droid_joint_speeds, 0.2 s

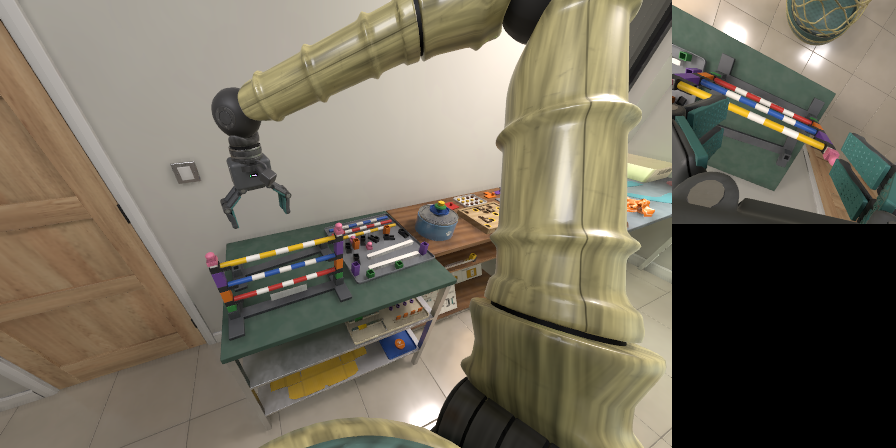R joints 152 29 40 113 -43 -68 50, 620 -121 444, 1 0 -100, 0 100 0, 112. Torso joints 679. Base. Camera 121 -44 745, 71 -42 -57, -51 -86 0

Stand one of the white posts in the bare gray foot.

[0.04, 0.01, 0.00, 0.04, 0.00, 0.00, 0.02, 0.00, 0.000, 0.211, -0.005, -0.22]
